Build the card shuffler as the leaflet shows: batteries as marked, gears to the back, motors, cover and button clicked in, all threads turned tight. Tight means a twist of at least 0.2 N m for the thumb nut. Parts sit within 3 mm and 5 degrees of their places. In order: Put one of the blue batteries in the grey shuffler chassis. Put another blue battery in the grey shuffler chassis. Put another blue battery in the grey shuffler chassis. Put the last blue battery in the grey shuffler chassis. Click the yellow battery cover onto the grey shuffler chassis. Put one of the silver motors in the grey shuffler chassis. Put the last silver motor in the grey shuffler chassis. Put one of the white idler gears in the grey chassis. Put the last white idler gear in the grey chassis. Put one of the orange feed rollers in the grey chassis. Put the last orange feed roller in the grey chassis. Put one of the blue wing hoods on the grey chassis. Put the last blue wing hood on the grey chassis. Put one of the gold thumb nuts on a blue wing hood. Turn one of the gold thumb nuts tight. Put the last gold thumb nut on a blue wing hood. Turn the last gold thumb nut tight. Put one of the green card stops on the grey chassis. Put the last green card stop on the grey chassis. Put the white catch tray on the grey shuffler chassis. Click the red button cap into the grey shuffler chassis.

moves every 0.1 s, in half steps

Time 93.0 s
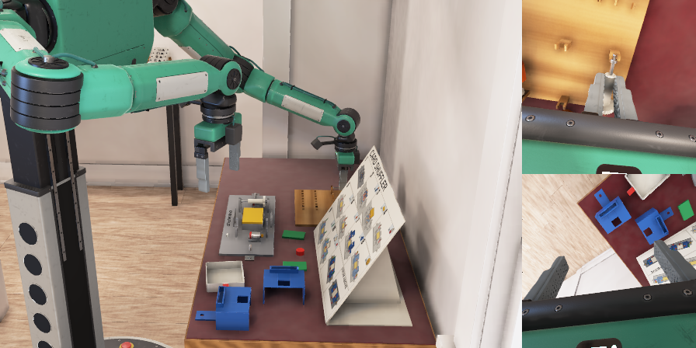C524 R480639557499600499545501589110e421571487 L564715713500600500502500600012e479632739

L495464493
L476448475
L455440456
L434444435
L422456421500502500500
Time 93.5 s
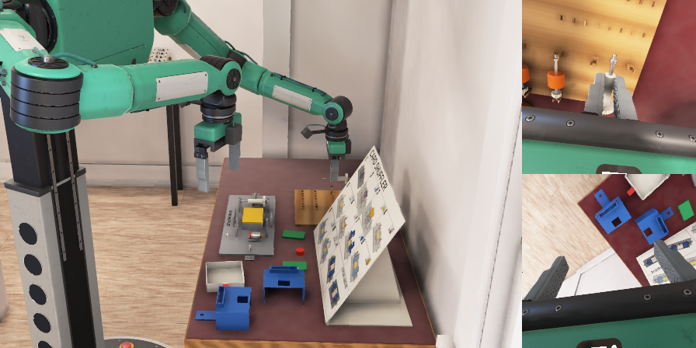C524 R480639557499600499545501589110e421571487 L554702702500600500502500600012e474630746

L414468413
L414476413e479510502
L413482411
L411484412500502500500
L410488413
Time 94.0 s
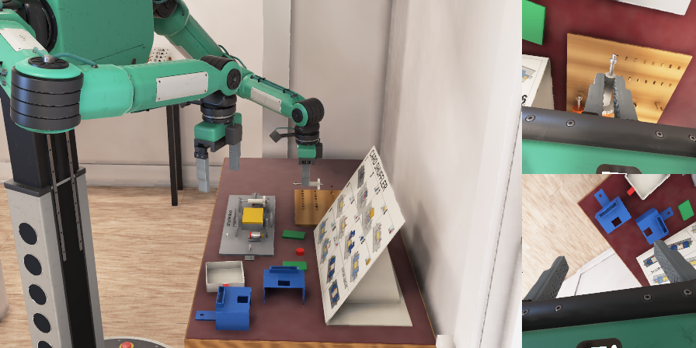C524 R480639556499600499545501589110e421571487 L530697680501600501503499600012e467633748

L411490412
L409494411
L410496413
L410502415
L411508417498500501500
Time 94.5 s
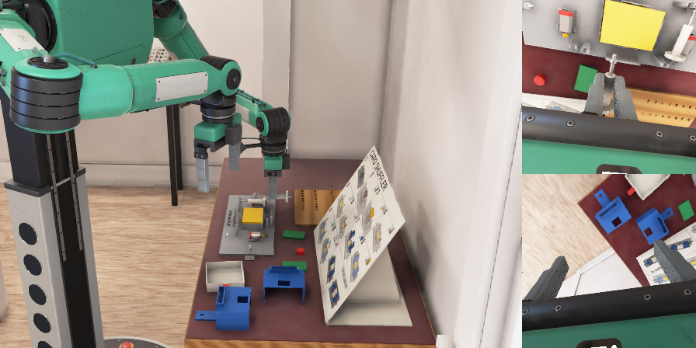C524 R480639556499600499545501589110e421571487 L507697657501600501503499600012e461643739

L414520422
L424530431
L447536453
L473536477
L490530491498500501500
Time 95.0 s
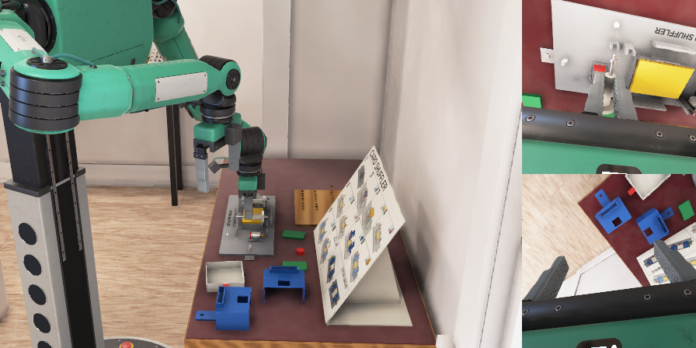C524 R480639556499600499545501589110e421571487 L493705644500600500503500600012e454651729

L497520499
L498512501
L498506501
hold
hold
hold
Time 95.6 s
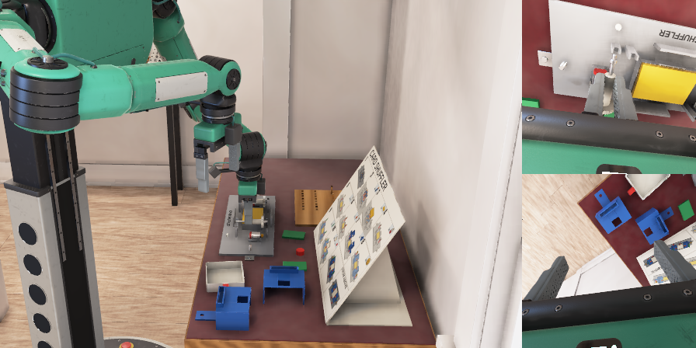C524 R480639556499600499545501589110e421571487 L493708644500600500503500600012e453652729

hold
hold
L499500503
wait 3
L499508503
L497518503
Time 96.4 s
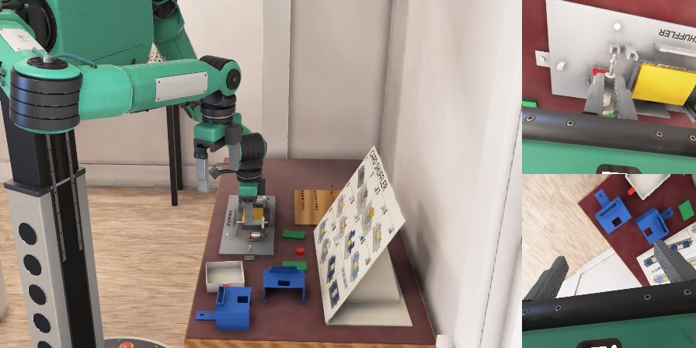C524 R480639556499600499545501589110e421571487 L493710645500600500503500600012e453652729

L497522503
L496522502
L498516501
L498510501
hold
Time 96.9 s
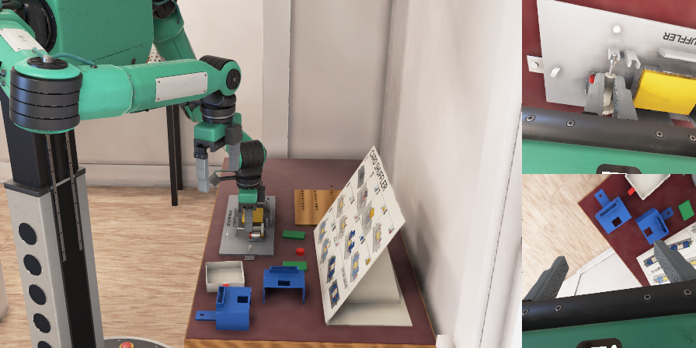C524 R480639556499600499545501589110e421571487 L493714645500600500503500600012e452652729

L498502501
hold
hold
L498502501499498498510
L498502501499498498507
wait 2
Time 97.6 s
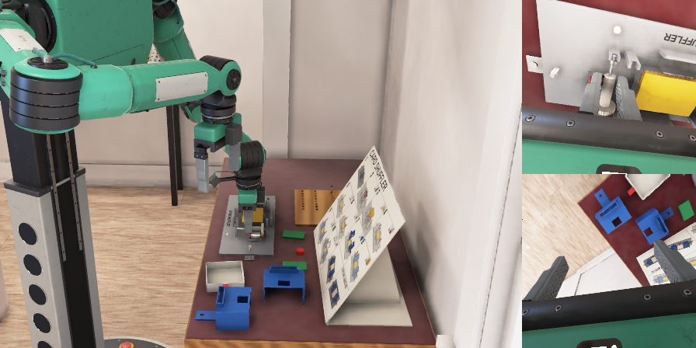C524 R480639556499600499545501589110e421571487 L493715645501600499502501600019e451652729

L498488501
L498472501
L515456509e524490509
L540442522
L570446539500500500521
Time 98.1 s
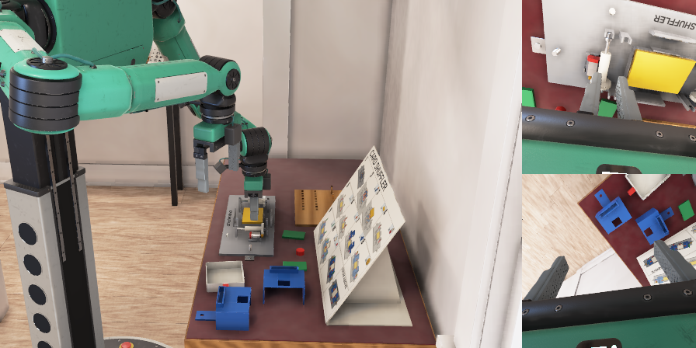C524 R479639556499600499545501589110e421571487 L498705648501600499503501600021e455650731

L593462553
L608478562
L608488562498502501500
L610494563
L610498563500500500500
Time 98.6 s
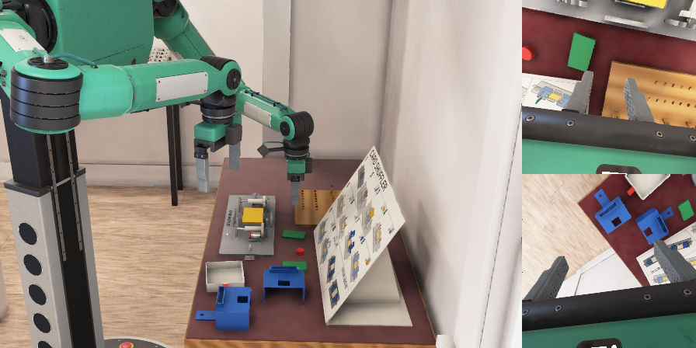C524 R480639556499600499545501589110e421571487 L528701664500600498503502600040e467642737

L610500563
L608502562
L606506563502500499500
L603508560
L586508552
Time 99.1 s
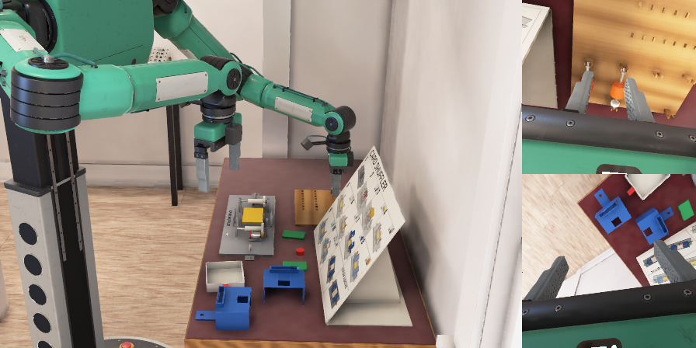C524 R480639556499600499545501589110e421571487 L557702680499600499503501600040e479636734

L565508539
L539510524504500498500
L521510513
L509506505
L501504502
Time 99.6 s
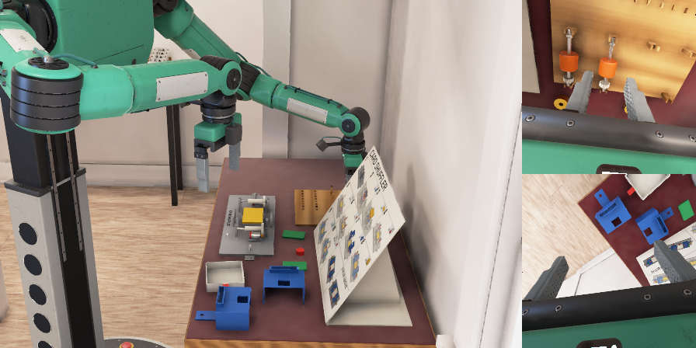C524 R480639556499600499545501589110e421571487 L566705684500600500503500600040e485635729

L497504499
hold
hold
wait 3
L496496500
hold
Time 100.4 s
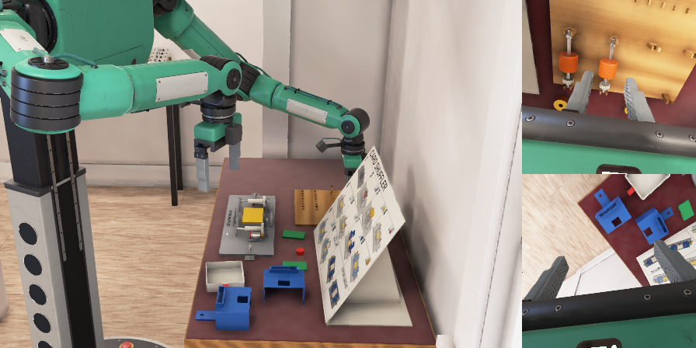C524 R480639556499600499545501589110e421571487 L565706684500600500503500600040e484635729

hold
hold
L499512498
L499528498
L497536497
L497536497
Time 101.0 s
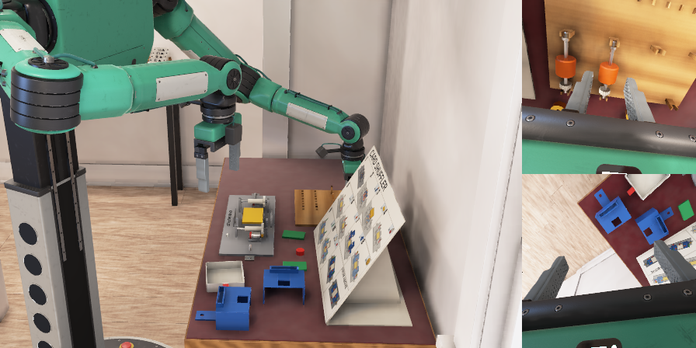C524 R480639556499600499545501589110e421571487 L566711684500600500503500600040e484637727

L497526499
L497516499
L497508499
L497504499500498500460
hold
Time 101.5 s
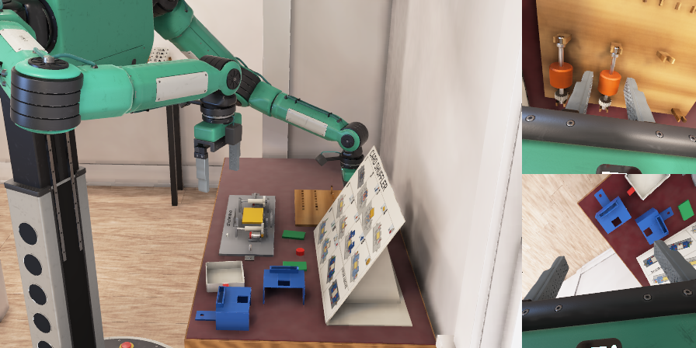C524 R480639557499600499545501589110e421571487 L566716684500600500502500600032e484638725

hold
hold
L498494501
L498480501
L491462500
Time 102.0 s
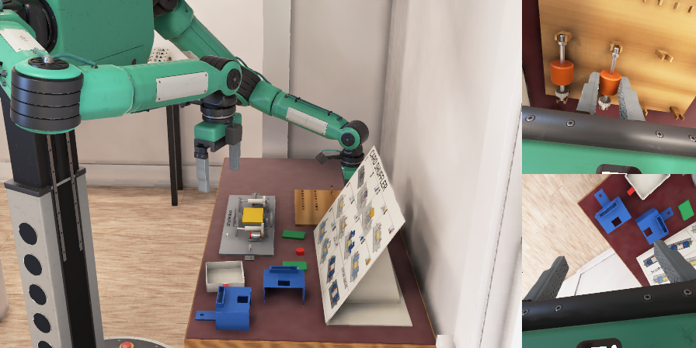C524 R480639556499600499545501589110e421571487 L566714684500600500502500600024e484638725

L463446496499500498500
L430438495497500497500
L400448496
L380464496497500499500e440484572
L372478492
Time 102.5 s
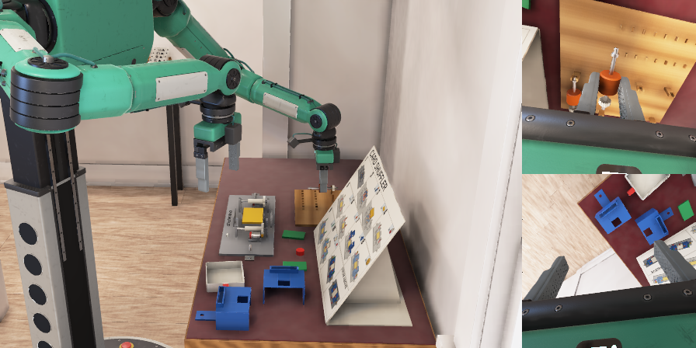C524 R479639557499600499545501589110e421571487 L543702683502600499502501600024e472635742

L372486492
L368494492
L368498492
L370502493501500502500
L379504494502502504500
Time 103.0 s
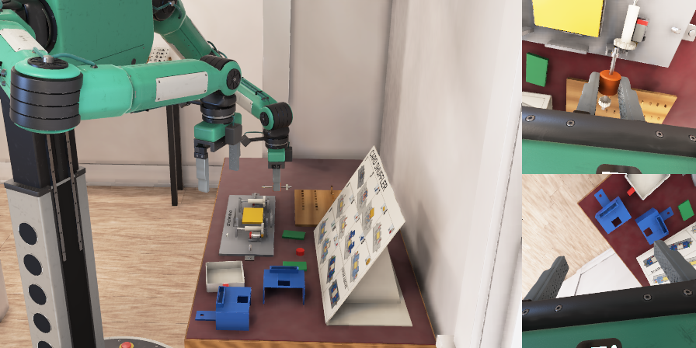C524 R480639556499600499545501589110e421571487 L509701682502600499502501600024e455630756

L406508495
L436510498
L462512497501500502500
L478510499
L489508500
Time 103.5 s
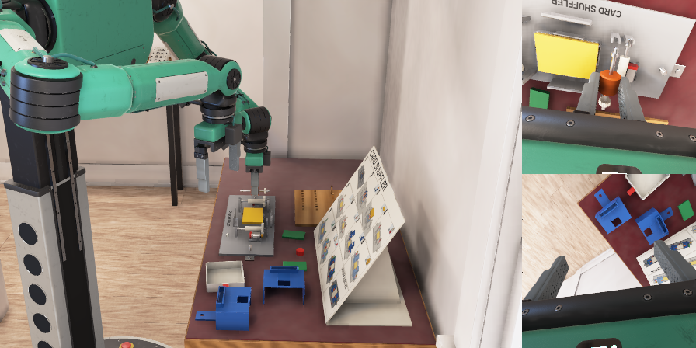C524 R480639556499600499545501589110e421571487 L496704681500600500503500600024e448630759

L496506500
hold
hold
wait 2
L496508500
L494518501501498497500
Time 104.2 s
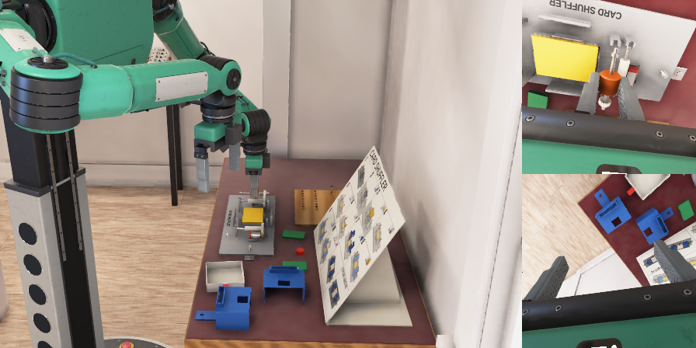C524 R480639556499600499545501589110e421571487 L496706681500600500503500600024e448630759

L494524501
L496524500
L497520499
L497512499
L498506501
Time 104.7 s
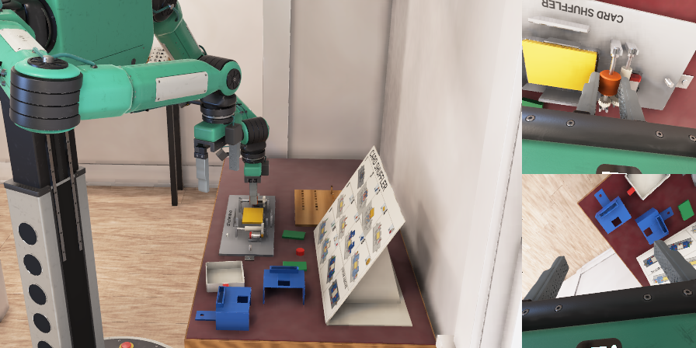C524 R480639556499600499545501589110e421571487 L495712681501600500502500600024e446633757

L498502501
hold
hold
L498502501499500498510
L498502501499500498508
hold
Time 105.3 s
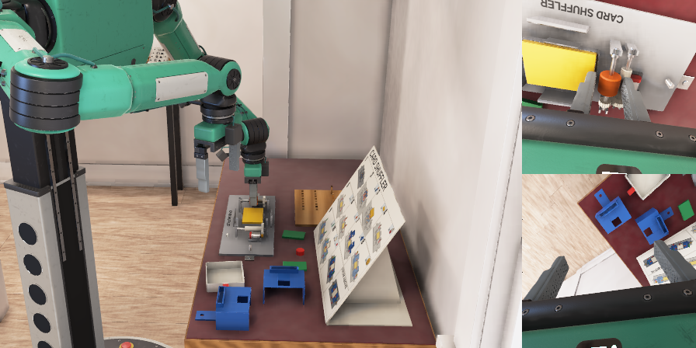C524 R480639556499600499545501589110e421571487 L495712681501600500502500600032e446633757

hold
L500488500
L500472500
L515454500
L541440499497502499500
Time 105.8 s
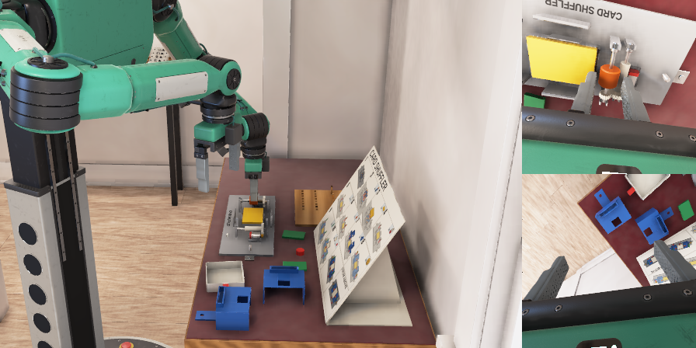C524 R480639556499600499545501589110e421571487 L497707681501600500502500600032e447631758

L577444497495502498508
L606466493490500498500
L626484489490500498500
L629498485491502500500
L627506482491500500500
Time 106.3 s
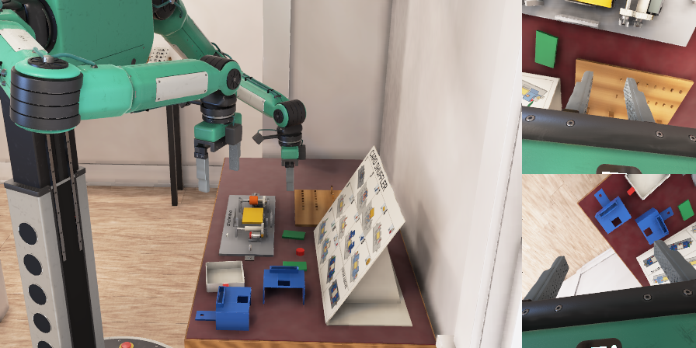C524 R480639556499600499545501589110e421571487 L525699679502600492504508600040e461632752

L624510479491500500500
L620512474491500500500
L618514470492500501500
L604514472492500501500
L577512477
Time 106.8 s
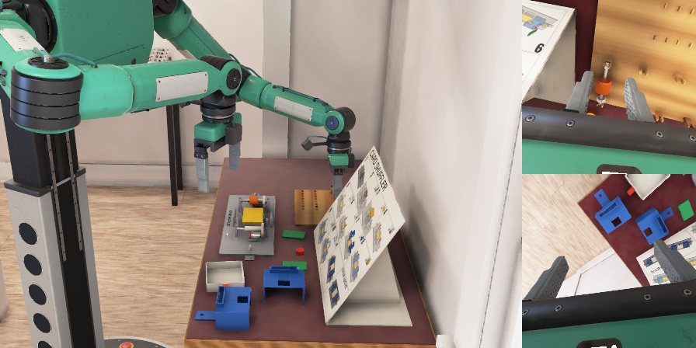C524 R480639556499600499545501589110e421571487 L557703672500599484503516599040e479638732

L546512484498500501500
L522510490
L509508496
L502506499
L498504501
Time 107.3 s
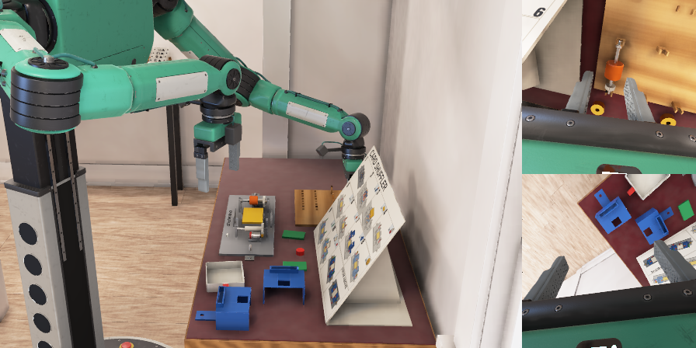C524 R480639557499600499545501589110e421571487 L565706669499598483503517598040e484638724

hold
hold
hold
L498512501
L498526501
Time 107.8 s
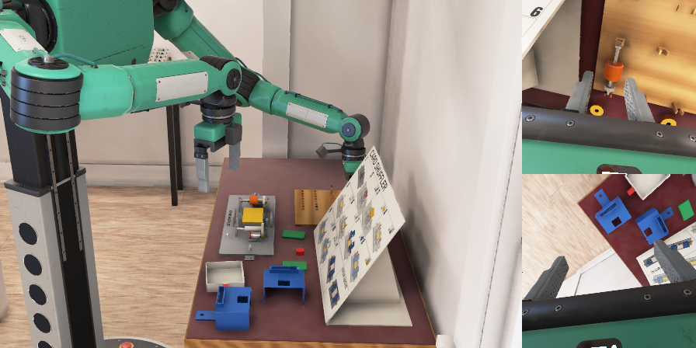C524 R480639556499600499545501589110e421571487 L565707669499599483503517598040e484638724

L497534499
L499532498
L497524499
L498514501
L498506501
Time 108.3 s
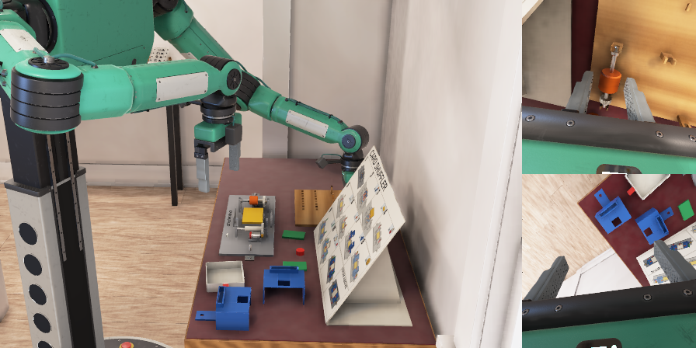C524 R480639556499600499545501589110e421571487 L565715669499599483503517598040e484640721

L497502499500500500460
hold
hold
hold
L498494501
L498482501
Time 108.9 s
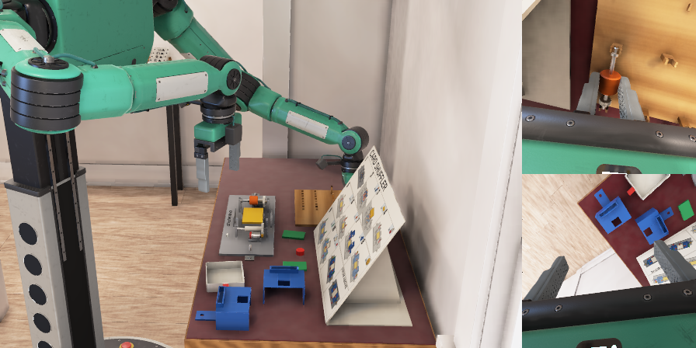C524 R480639556499600499545501589110e421571487 L565716669499599483503517598024e484640721

L494468501
L472452506500496500500
L444446511500494500500
L410456509503492501500
L389470500504492500500
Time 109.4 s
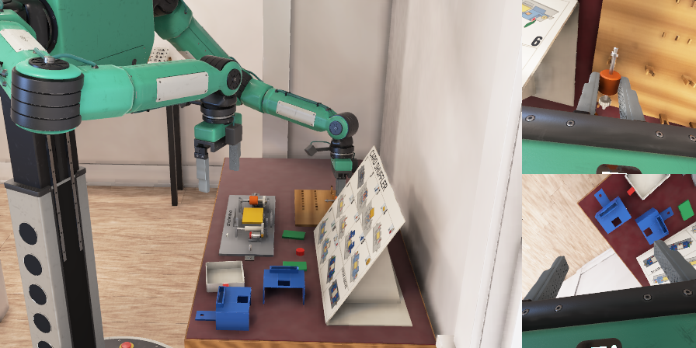C524 R480639557499600499545501589110e421571487 L554705671500599484499516599024e477639732

L380482489507496501500
L381490478507498501500
L383494466508500503500
L386498458507500501500
L385500452509502500500
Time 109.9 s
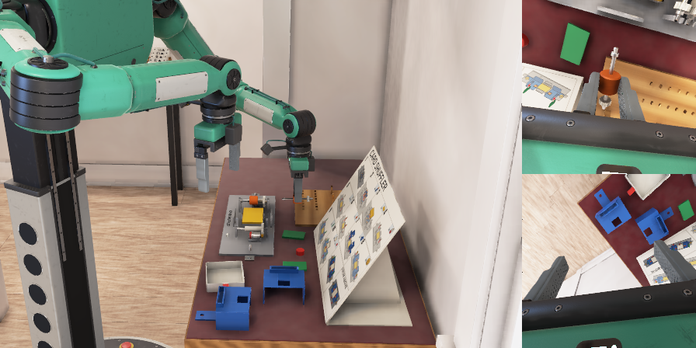C524 R480639556499600499545501589110e421571487 L523703665500600491497509600024e463641741

L387500447509504500500
L400500445509506500500
L411502447509506500500e487526471
L432502455507506501500e492522471
L456502469504504500500e493516475
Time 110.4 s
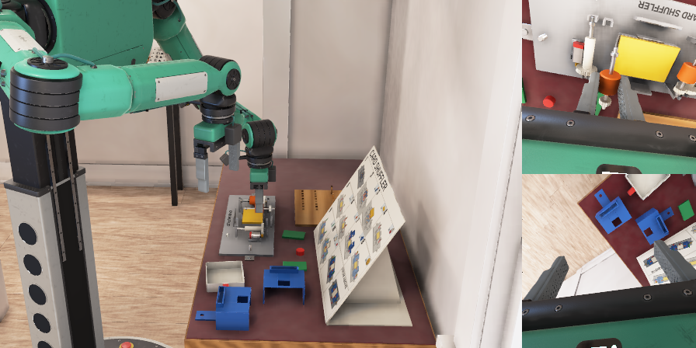C524 R480639556499600499545501589110e421571487 L499703652500600499502501600024e456647736

L474504481e495512483
L483506492
L492506497
L497504499
L497502499
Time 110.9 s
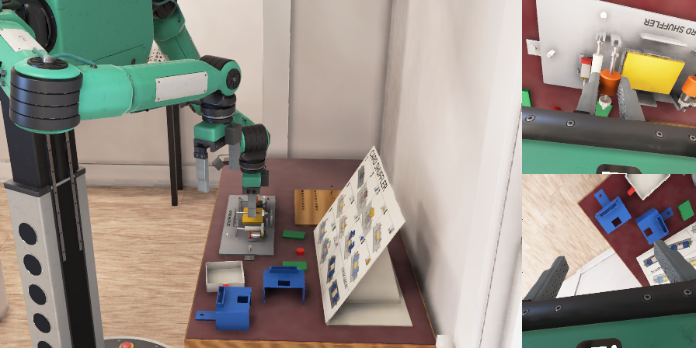C524 R480639556499600499545501589110e421571487 L495705649500600500502500600024e455649734

hold
hold
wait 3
L501500502
hold
hold
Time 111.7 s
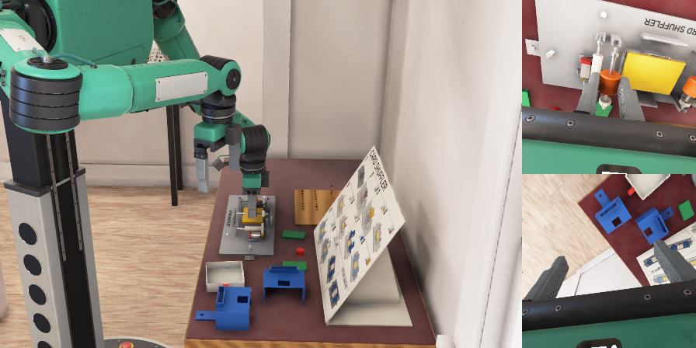C524 R480639556499600499545501589110e421571487 L495705649500600500502500600024e455649734

hold
L496508502502502499500
L496520502501502497500
L496524502
L499522503
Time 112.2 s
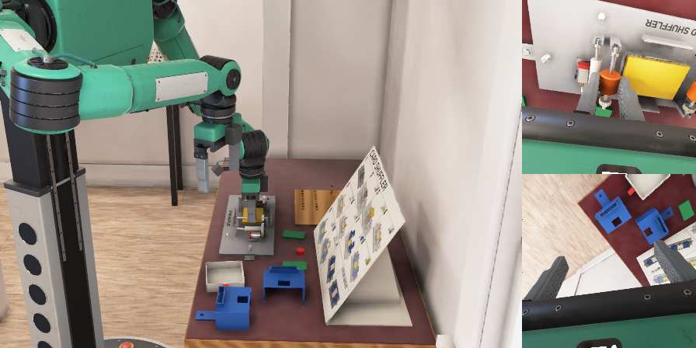C524 R480639556499600499545501589110e421571487 L495710650501600500503500600024e454649734

L499514503
L498510501
L498506501
hold
hold
L498504501501500497510
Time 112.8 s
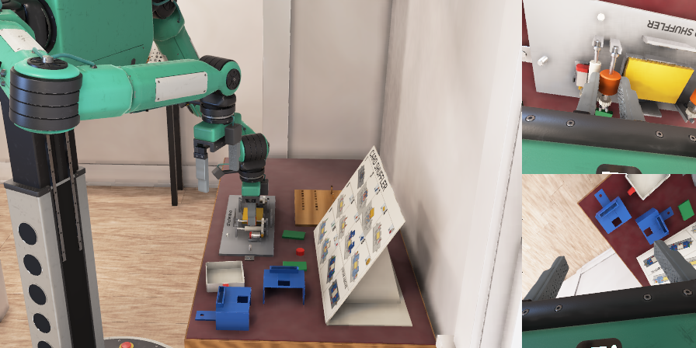C524 R480639556499600499545501589110e421571487 L495711650501600500503500600024e454649733

L498504501501500497508
hold
hold
hold
hold
hold
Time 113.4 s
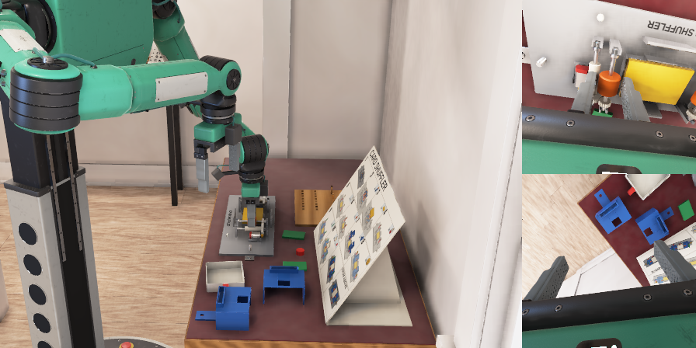C524 R480639556499600499545501589110e421571487 L495712650501600500503500600032e453650733

hold
L500488500
L500472500
L504446489
L510420472
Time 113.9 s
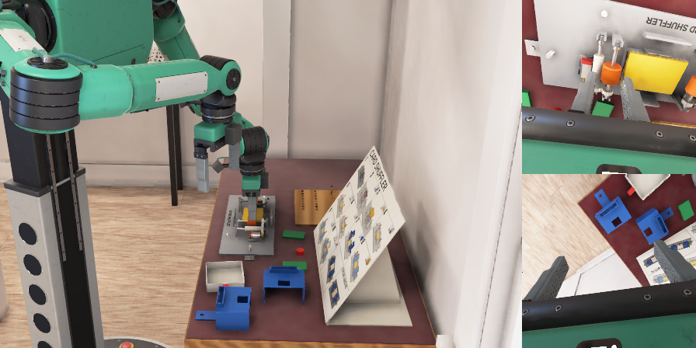C524 R480639556499600499545501589110e421571487 L496704648502600500503500600032e455649733

L518420442498502501497
L529442407
L537466384
L538486377500502500500
L538498377
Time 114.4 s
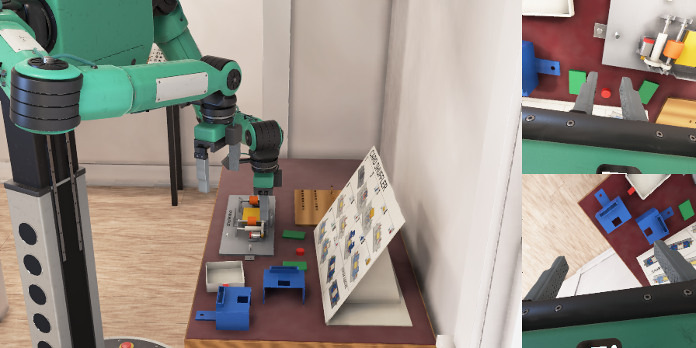C524 R480639556499600499545501589110e421571487 L504693621501600500505500600029e466655709

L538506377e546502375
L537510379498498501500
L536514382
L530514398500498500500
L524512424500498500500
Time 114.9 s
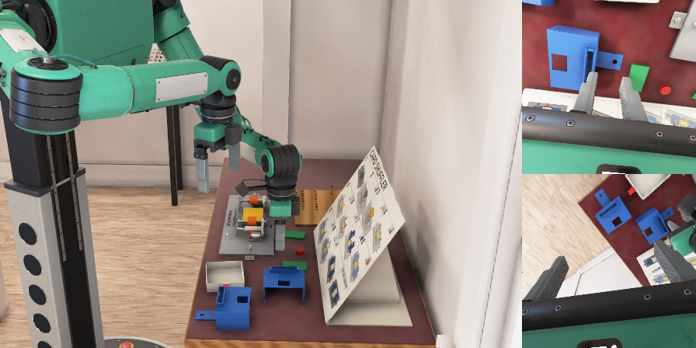C524 R480639556499600499545501589110e421571487 L514696591500600500503500600029e475654678

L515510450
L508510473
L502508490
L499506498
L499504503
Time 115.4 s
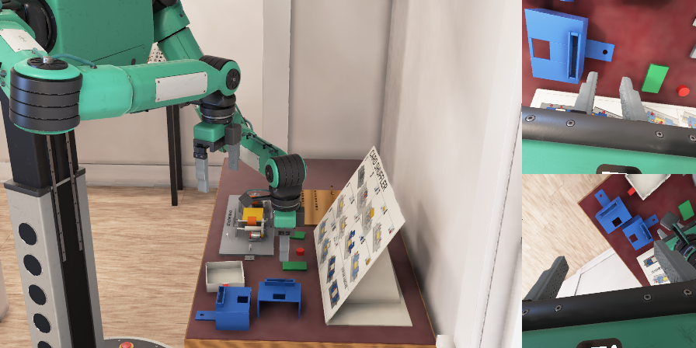C524 R479639556499600499545501589110e421571487 L515699585500600500503500600029e476652669

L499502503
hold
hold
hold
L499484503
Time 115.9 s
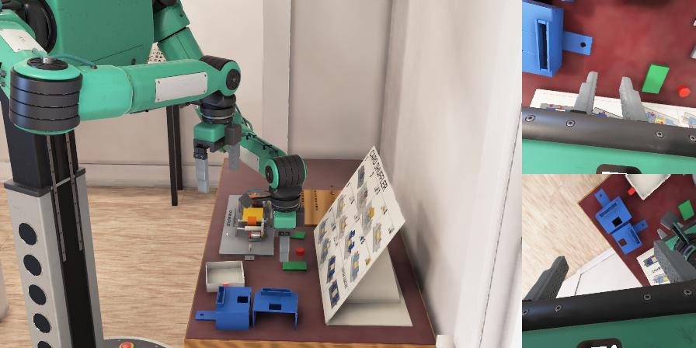C524 R480639556499600500545501589110e421571487 L515699585500600500503500600029e476652670

L499470498
L499468477
L494476450498502501500
L487494425498504501500
L481510410500506500500
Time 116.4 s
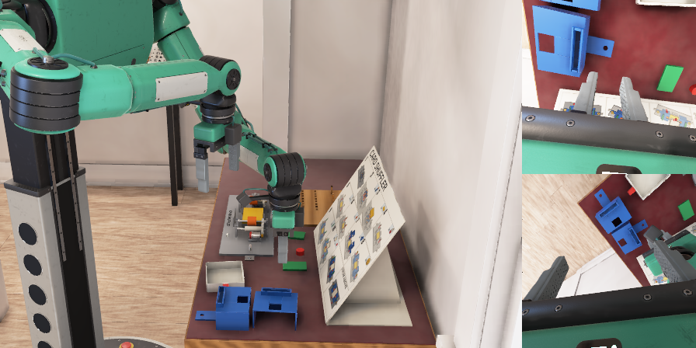C524 R480639556499600499545501589110e421571487 L514694572500600499505501600029e477650661

L482514423
L486514447502504499500
L489514474
L495510489
L497508499
